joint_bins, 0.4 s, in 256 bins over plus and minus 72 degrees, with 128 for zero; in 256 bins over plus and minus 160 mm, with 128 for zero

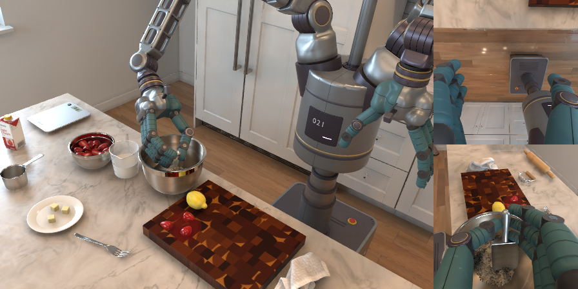R joints 24 48 0 88 53 51 -49, 813 -215 167, 35 76 -55, 93 -35 11, 14, tips 0 -23 232, 37 18 234, 0 19 235, -37 16 234. L joints -5 11 -15 123 -24 46 97, 510 328 269, 0 0 -100, 0 -100 0, 202, tips 0 120 232, 37 -117 234, 0 -117 234, -37 -117 234. Torso joints 234. Camera 1539 522 900, -66 -51 -56, -64 77 5

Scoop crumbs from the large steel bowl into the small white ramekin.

116 124 122 134 122 115 137 0 128 128 128 128 128 128 128 127 127 128 128 128 128 128 128 128 128 128 128 255 128 128 128 128 128 128 128 128 128 128 128 128 128
